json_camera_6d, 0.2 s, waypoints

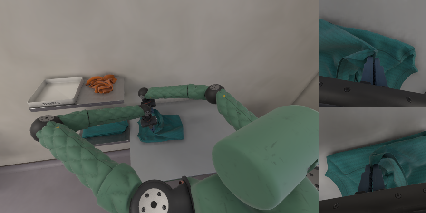R -65 47 1236, 25 69 68, 96 -26 -9, 4. L -51 173 1094, 25 69 68, -96 26 9, 2. Base. Camera 966, 2 -74 -67
{"right": {"position": [-0.065, 0.047, 1.236], "rotation": [-0.111, -0.676, 0.728, 0.962, -0.258, -0.092], "gripper": 0.004}, "left": {"position": [-0.051, 0.173, 1.094], "rotation": [0.113, 0.672, -0.732, -0.962, 0.258, 0.088], "gripper": 0.002}, "base": [0.000, 0.000, 0.000]}

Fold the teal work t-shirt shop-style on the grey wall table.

{"right": {"position": [-0.071, 0.049, 1.240], "rotation": [-0.111, -0.676, 0.728, 0.961, -0.258, -0.093], "gripper": 0.001}, "left": {"position": [-0.057, 0.178, 1.097], "rotation": [0.111, 0.672, -0.732, -0.963, 0.256, 0.089], "gripper": 0.001}, "base": [0.000, 0.000, 0.001]}
